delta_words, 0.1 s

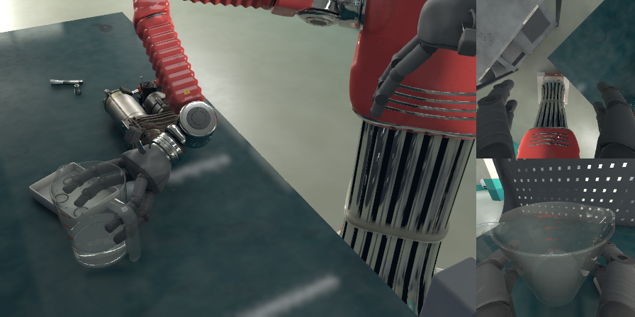R -236 590 655, -68 31 -66, -70 0 72, 113, tips 19 -62 147, 18 67 147, -18 61 147, -18 -60 147. L 253 332 561, 0 100 0, -96 0 29, 126, tips 18 74 147, 18 -74 147, -18 -74 147, -18 74 147. Camera 685, 0 59 81, 100 0 0

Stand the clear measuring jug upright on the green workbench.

R right 1 down 15 tipaway 0 close 15t500527502i499455501m499456498r499541499 L right 0
